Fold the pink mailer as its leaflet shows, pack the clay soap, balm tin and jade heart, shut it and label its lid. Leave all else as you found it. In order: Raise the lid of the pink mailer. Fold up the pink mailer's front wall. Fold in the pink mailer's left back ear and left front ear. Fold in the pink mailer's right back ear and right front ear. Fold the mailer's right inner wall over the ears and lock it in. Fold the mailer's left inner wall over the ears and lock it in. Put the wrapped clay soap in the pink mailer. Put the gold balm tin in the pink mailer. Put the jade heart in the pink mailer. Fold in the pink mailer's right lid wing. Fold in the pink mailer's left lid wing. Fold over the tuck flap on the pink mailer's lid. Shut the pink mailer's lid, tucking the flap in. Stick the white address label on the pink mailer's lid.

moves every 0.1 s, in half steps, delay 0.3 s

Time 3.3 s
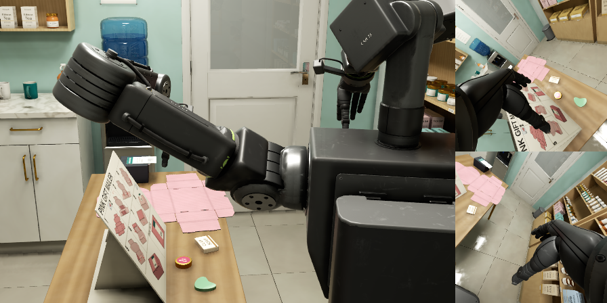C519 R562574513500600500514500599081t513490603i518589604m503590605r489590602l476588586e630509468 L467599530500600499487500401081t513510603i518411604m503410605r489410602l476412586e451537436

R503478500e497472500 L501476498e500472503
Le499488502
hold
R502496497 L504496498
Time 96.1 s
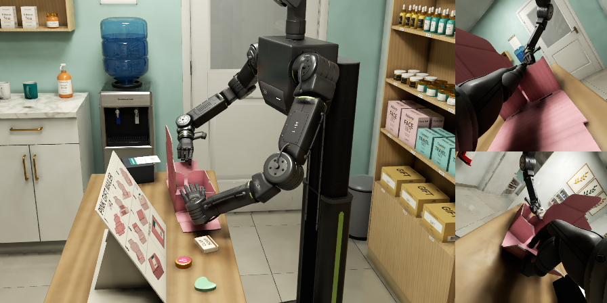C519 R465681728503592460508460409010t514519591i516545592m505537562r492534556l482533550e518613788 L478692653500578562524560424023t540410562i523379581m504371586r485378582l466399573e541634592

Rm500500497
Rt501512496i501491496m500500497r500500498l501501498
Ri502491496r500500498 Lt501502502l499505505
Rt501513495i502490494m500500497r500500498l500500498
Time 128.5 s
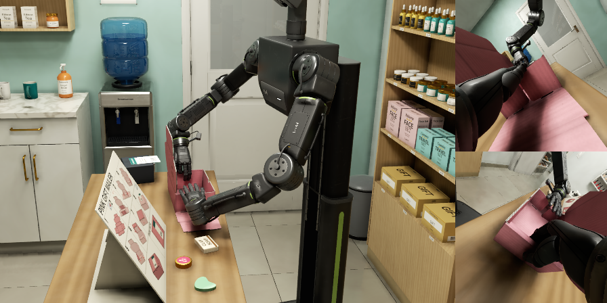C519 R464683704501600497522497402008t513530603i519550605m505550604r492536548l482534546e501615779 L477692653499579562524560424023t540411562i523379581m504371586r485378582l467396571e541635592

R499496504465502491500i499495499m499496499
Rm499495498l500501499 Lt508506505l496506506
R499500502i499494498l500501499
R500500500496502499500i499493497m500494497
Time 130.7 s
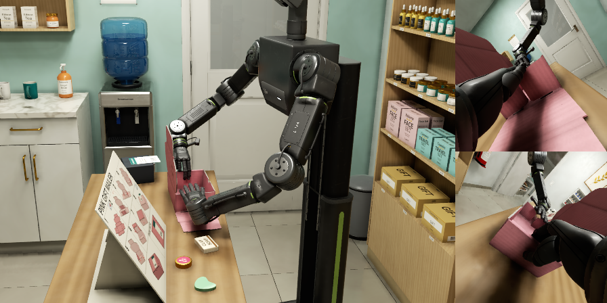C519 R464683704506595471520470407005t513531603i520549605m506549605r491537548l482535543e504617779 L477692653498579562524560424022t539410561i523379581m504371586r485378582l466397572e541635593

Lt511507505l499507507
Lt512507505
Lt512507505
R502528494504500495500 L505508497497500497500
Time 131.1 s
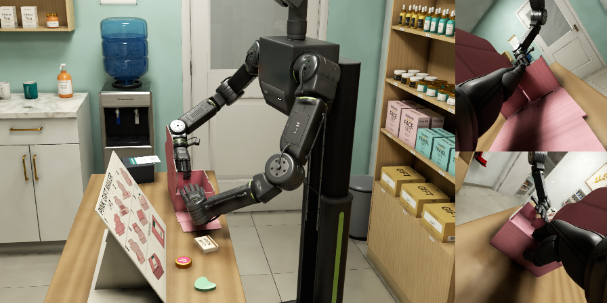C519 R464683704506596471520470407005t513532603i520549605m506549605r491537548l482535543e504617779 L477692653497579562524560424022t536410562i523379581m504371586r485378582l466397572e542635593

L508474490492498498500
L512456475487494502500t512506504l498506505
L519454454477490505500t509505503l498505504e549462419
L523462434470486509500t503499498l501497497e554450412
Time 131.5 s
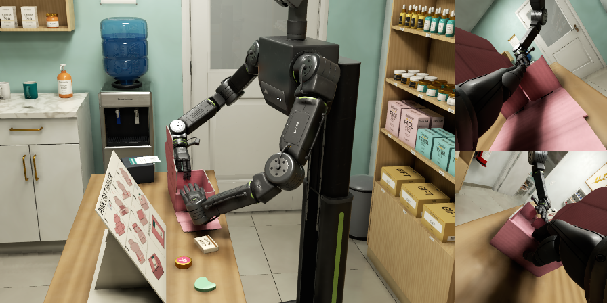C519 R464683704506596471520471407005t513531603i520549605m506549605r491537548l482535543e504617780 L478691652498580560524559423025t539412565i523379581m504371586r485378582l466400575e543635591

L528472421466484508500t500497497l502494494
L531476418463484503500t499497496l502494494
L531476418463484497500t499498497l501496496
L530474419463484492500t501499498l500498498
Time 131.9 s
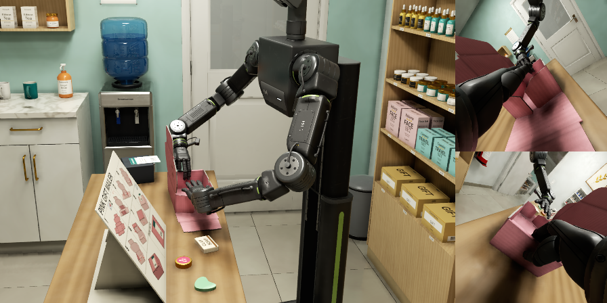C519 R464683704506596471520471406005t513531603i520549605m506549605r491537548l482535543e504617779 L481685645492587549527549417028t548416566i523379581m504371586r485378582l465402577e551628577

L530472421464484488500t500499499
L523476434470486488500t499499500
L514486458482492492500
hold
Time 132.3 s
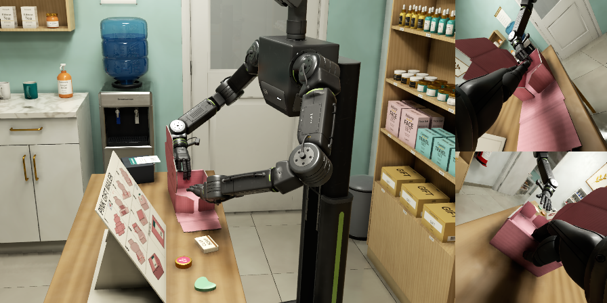C519 R464683704506596471520471406005t513531603i520549605m506549605r491537548l482535543e504617779 L486681631490595528536530412025t548413562i523379581m504371586r485378582l467397572e557616565

hold
hold
hold
hold
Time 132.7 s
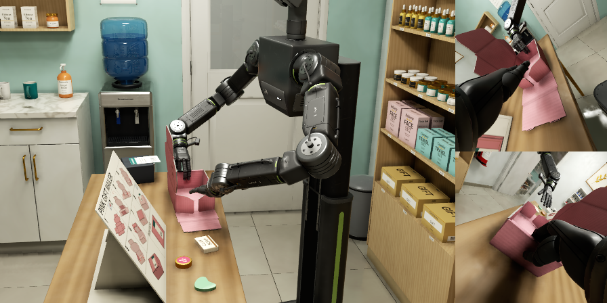C519 R464683704506596471520471406005t513531603i520549605m506549605r491537548l482535543e504617779 L489678624492598517541519411025t547413562i523379581m504371586r485378582l467397571e559612562

hold
L497502497
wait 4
Lt509507504i498504505m500506506r500502502
Lt519528517i494514513m499538520r501520515l500507506
Lt512553532i492524519m500577507r504563515l505534516
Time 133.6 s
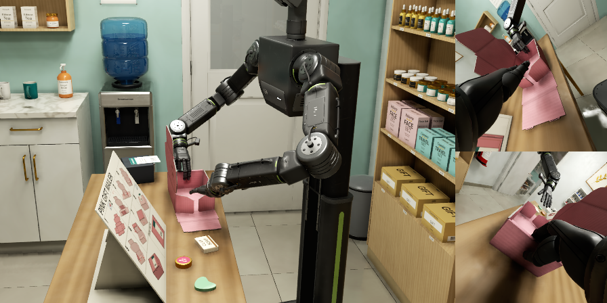C519 R464683704506596471520471406005t513531603i520549605m506549605r491537548l482535543e504617779 L489678623493598517541519411025t547413563i523379581m504371586r485378582l467397571e559612562

Lt484572538i492524516m501581475r506583485l513563501
Lt451574526i495520511m502554458r505565461l514560477
Lt457550512i498511505r503528461l506538467
Lt470527499l505511475
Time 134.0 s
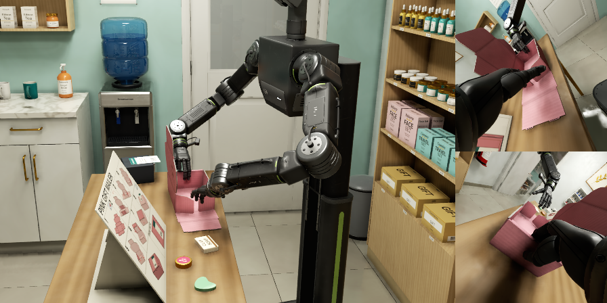C519 R464683704506596471520471406005t513531603i520549605m506549605r491537548l482535543e504617779 L489679623493598517541519411023t561459592i515400599m504445596r489439597l476430586e559612562

Lt488511497m501500496r501501494l504501492
R501526496t501510497i499495498m499495498 Lt494498500i500503501r500500496l501499495
R501520496t500503499i500498499m500498499 L493508496t497492498i500508501m500500499
R501512496t500499500i500501500m500501500 L488514492t499487495i500511497
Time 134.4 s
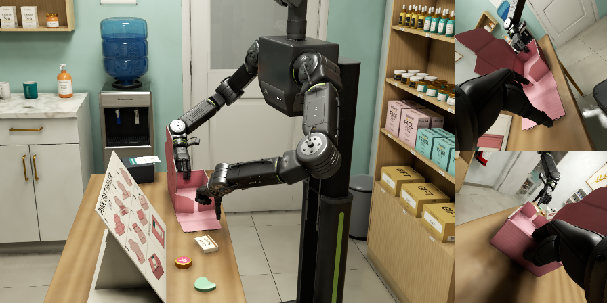C519 R464683704505596471520471406005t513531603i520549605m506549605r491537548l482535543e504617779 L489679623493598517541519411059t516509604i513411604m505464563r492467558l481468553e559612562

R501504496t500499500i500501500m500501500 L486518491t499487488i499511492
R501496498t500499500i500502500m500502500 L486518491t500489488i500512487
R503494499503500497500t500499500i500503500m500503500r500500501 L488518492t500490491i500510489
R503492499505498497500t500495500i500507500m500507500l500500501 L490516491t501489496i501510494
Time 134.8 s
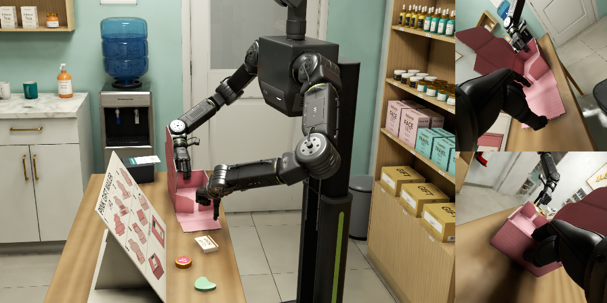C519 R464683703506596472520471406008t513529604i520550605m505550605r491536547l482535543e504617780 L488680622493598517541519411040t513496599i513424602m505464562r492466556l482467550e558613562

R504492499504498499500t500486500i500512500m500512500r500499504l501498502 L492516491t501491499i501510499
R504488499506500500500t500487501i500511501r500500503l501499504 L492516491t501495500i501505500
R505466497514500502500m500507501r500498505l500499503 L490518491t500499500i500504500
R505442491523500506500m500503500r500500503l500500502 L489518490i500502500
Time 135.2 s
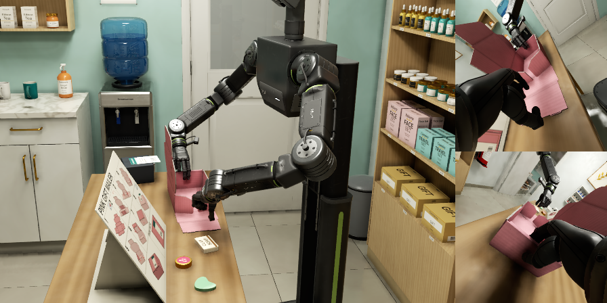C519 R463682703508596474520473406020t513524604i520556605m505557605r492536549l482534544e504616780 L485683621493598518541519411021t514483591i513437592m505464562r492466556l482467550e557614564

R510434470528500511500t499499500l500500501 L489518490
R518444445529502514500r500500502l500500501 L489518490
R526472412524506518500l500500501 L490518491t500498499i500504499r500500499
R531498392517508520500l500500501 L490518491t500498500i500500499r500499500
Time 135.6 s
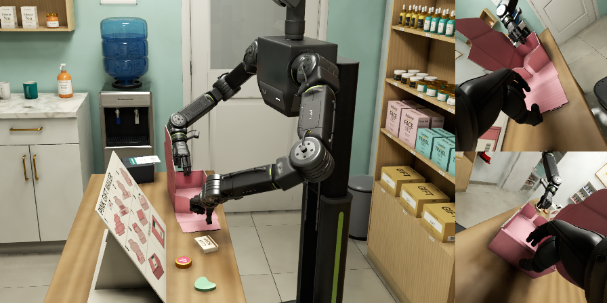C519 R464674701504599487521486403036t513514604i520563606m505564605r492535553l482533547e501611782 L483686619493598518541519411017t514482591i514441592m505464562r492466556l482467550e556616565

R527528404509506518500r500499501l501500501 L490518491i500499500r500499500e486504506
R521548429505504512500l501500501 L490516491r500500501e486504506
R513562460l500500501
R509570478l500500501
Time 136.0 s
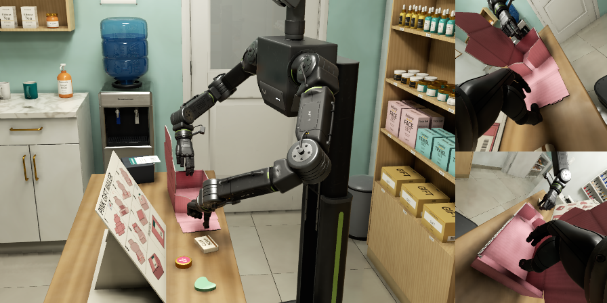C519 R468673688495600496519497402036t512515604i520564606m505564605r492535555l482533548e497616776 L481689618493598518541519411015t514481591i514442591m505464562r492466555l482467550e554617567

R508574488 L500502500
R507572492
R506552496
hold
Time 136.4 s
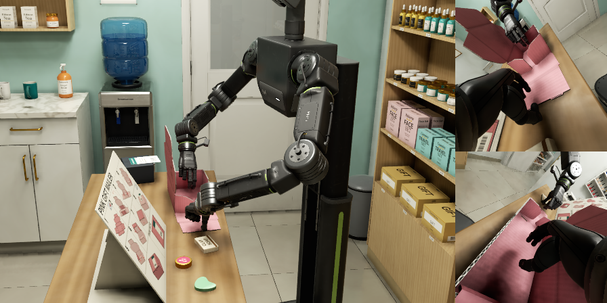C519 R469684682493600497518498402036t512515604i520564606m505564605r492534555l482533549e498623770 L480690617493598518541519411015t514480591i514441592m505464562r492466556l482467550e553618567

R503510499
hold
hold
hold
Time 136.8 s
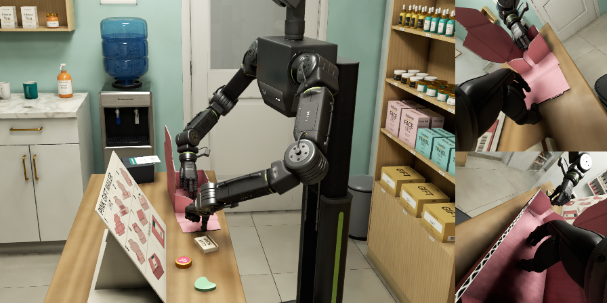C519 R470691681492600497518498402036t512515604i520563606m505564605r492534555l482533550e499625767 L480690617493598517541519411015t514480591i514441592m505464562r492466556l482467550e553618567

Ri499502499
L502498501
L504496501
L506496502
Ri501499500
hold
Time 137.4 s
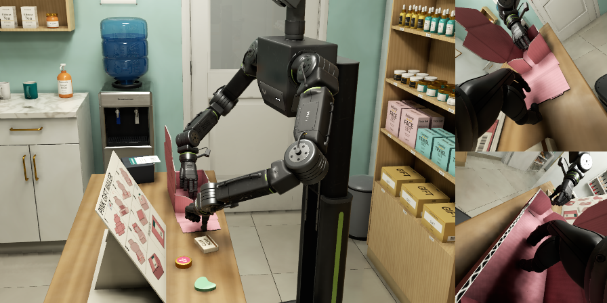C519 R470691681492600497518499402037t512515604i519565605m505564605r492534555l482533550e499625767 L481690617493598518541519411015t514480591i514441592m505464562r492466556l482467550e553618567

Rt501500500
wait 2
Ri500500501
R501506503
R501512503
R501518503t500500501
R501520503
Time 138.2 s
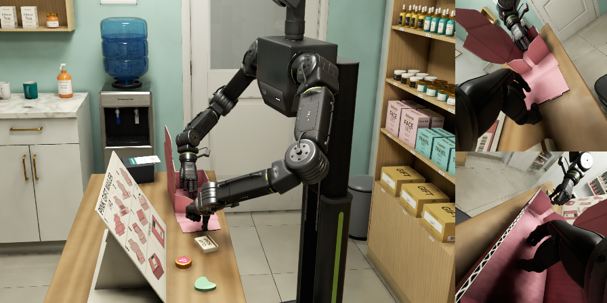C519 R470691681492600497518499402037t513515604i520564605m505564605r492534555l482533550e499625767 L481690617493598517541519411015t514480591i514441592m505464562r492466556l482467550e553617567

R501522503i499501500
hold
hold
Rt501501500
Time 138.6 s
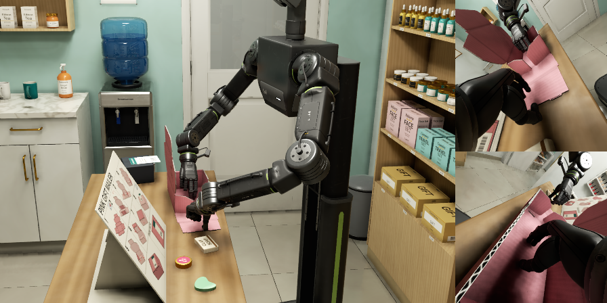C519 R470691681492600497518499402037t512514605i520563605m505564605r492534555l482533550e499625767 L481690617493598518541519411015t514480591i514441592m505464562r492466556l482467550e553617567

Rt502501500i500502500
hold
hold
Ri500502501 L497500501
L493508502
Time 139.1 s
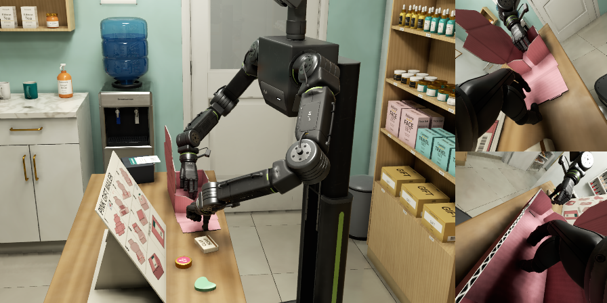C519 R470691681492600498518499402037t512514604i520564605m505564605r492534555l482533550e499625767 L481690617493598517541519411015t514480591i514441592m505464562r492466556l482467550e553618567

L491518501
Rt502502501 L491526501
Ri500503501 L494526504
L496520507498500499500
L496510511
Rt503502501 L494504517
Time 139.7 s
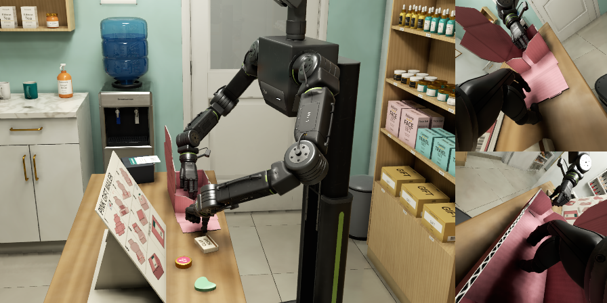C519 R470691681492600497518499402037t512514604i520563605m505564605r492534555l482533550e499625767 L480693617493598518541519411015t514480591i514441592m505464562r492466556l482467550e552620569

L493500521
L494500517
hold
Rt503502500i500504501 Lt501499499
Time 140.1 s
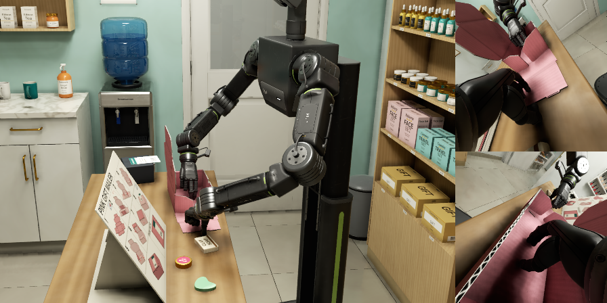C519 R470691681492600498518499402037t512514605i520564605m505564605r492534555l482533550e499625767 L480695619493598517541518411015t514480591i514441592m505464562r492466556l482467550e551621570

Lt501498499
hold
Lt501497499
Ri501505500 L498502508t501496498
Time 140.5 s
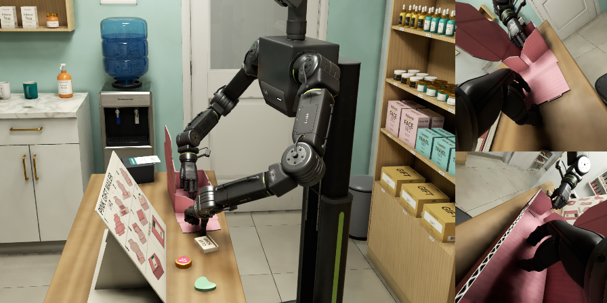C519 R470691681492600498518499402037t512514605i520563605m505564605r492534555l482533550e499625767 L480694620493598517541518411017t513482591i514441592m505464562r492466556l482467550e551621570

Ri501506500 L497502510
Rt503503499 L496500511
L496496511t501495498
L496492511
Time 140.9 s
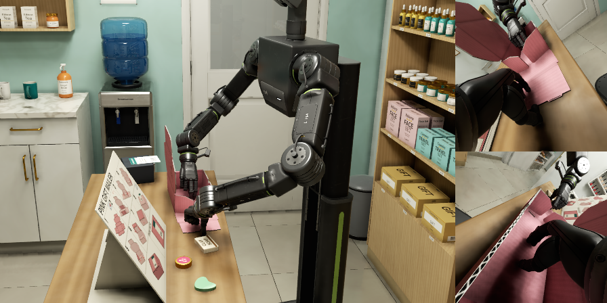C519 R470691681492600498518499402037t513514605i520563605m505564605r492534555l482533550e499625767 L479694620493598517541518411018t514482591i514441592m505464562r492466556l482467550e551621570

R501522504t503504500i500506501 L496484511t501494498
L498476512t501493497
Ri500507501 L497468516t501492497
Rt503505501 L495462522
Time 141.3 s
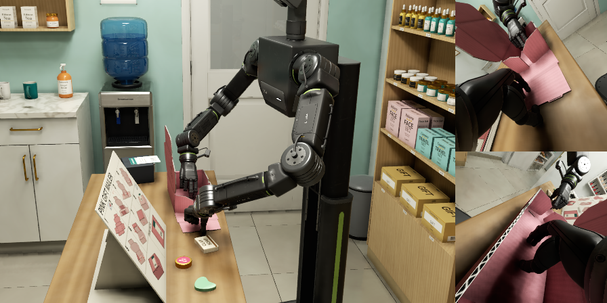C519 R470691681492600497518499402038t513513604i520563605m505564605r492534555l482533550e499625767 L479693620493598517541518411019t514483591i514441592m505464562r492466556l482467550e551620570

L493456529t502491496
L491456533t502490496
Rt503505500 L490460539
Rt503505500i500507501 L491472535t502490498
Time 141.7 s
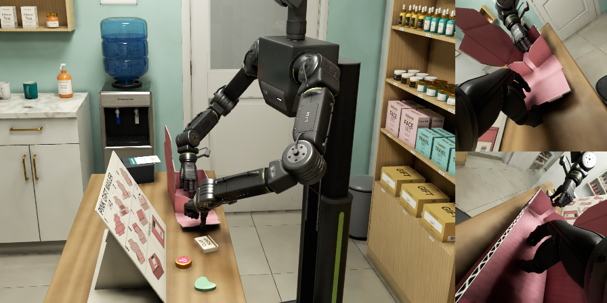C519 R470691681492600498518499402037t513514604i520563605m505564605r492534555l482533550e499625767 L479688621493598516541518411019t513483591i514441592m505464562r492466556l482467550e551618568

L494486525t502492499
Ri499507502 L495496515
Lt501496502
Lt501498503
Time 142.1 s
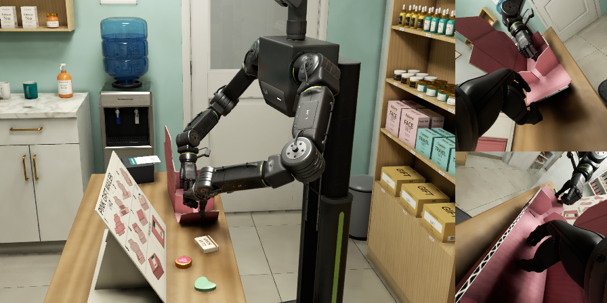C519 R470691681492600498518499402037t513515604i520564605m505564605r492534555l482533550e499625767 L478682626493598516541518411012t514477587i514441592m505464562r492466556l482467550e550616567

Ri500507501 Lt500500504
Lt500501504
L498512499t500503504
Ri500508500 L502524486t500503504
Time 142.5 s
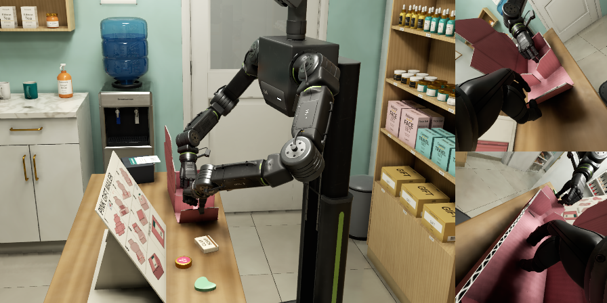C519 R470691681492600496518498402036t512515604i520564606m505564605r492534555l482533550e499625767 L478681626493598517541518411010t515475588i514441592m505464562r492466556l482467550e549616567

L506536468502500501500t500503504
L510546457508500502500
L521550456513500504500t500502503
L549552472515500507500t500500501
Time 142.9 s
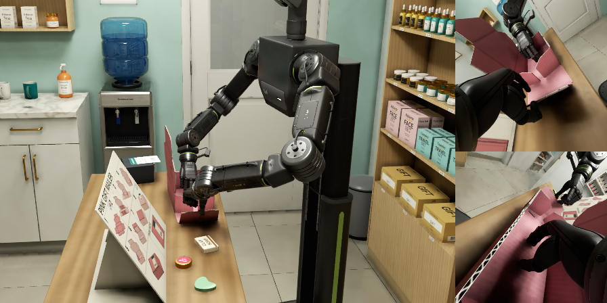C519 R470691681492600497518498402036t512515604i520564606m505564605r492534555l482533550e499625767 L479683624493598517541518411014t514479590i514441592m505464562r492466556l482467550e550616567

Ri500507500 L569548487515500507500t500500499e561514501
Rt504503501 L560538503t500500498
L532524510
Ri500505500 L506512519
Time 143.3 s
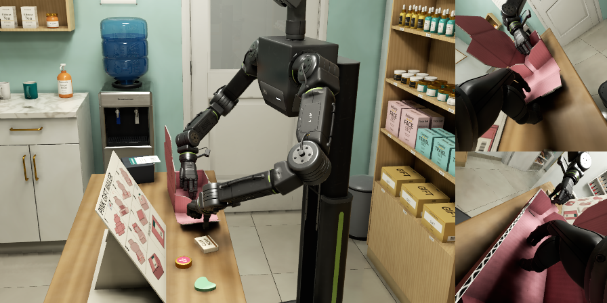C519 R470691681492600497518498402036t512516604i520565605m505564605r492534555l482533550e499625767 L485691619490596524540526412016t514480592i514441592m505464562r492466556l482467550e558620568

Rt504502501i501503501 L496506520i500501500
L493502515
Ri500502501
Ri500502500
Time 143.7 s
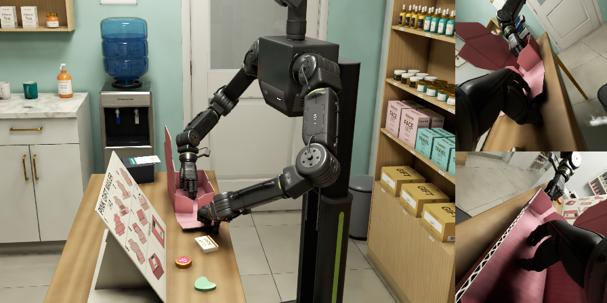C519 R469691681492600498518500402038t513515605i520567605m505564605r492534555l482533550e499625767 L489694622489596526540529413016t514481591i514441592m505464562r492466556l482467550e560621568

Ri500501500
Rt502502500 Lt499499499
hold
Ri500500501
hold
Rt502503499i500499500 L497502501
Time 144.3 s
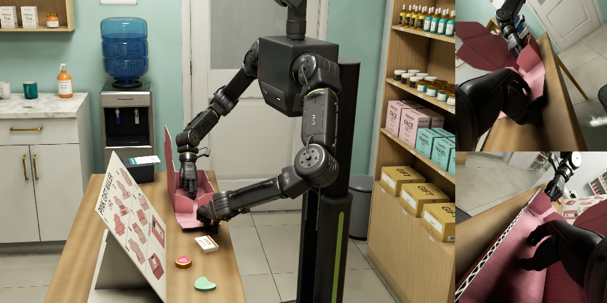C519 R470691681492600498518499402038t513515605i520566605m505564605r492534555l482533550e499625767 L488694622489596526540528413015t514480590i514441592m505464562r492466556l482467550e560621569

hold
Lt500500501
Rt501503500 L497502501i500499500
Rt500505500i500498500m500498500
Rt500509499i499495499m500496499r500500498l500500498 Lt501500500
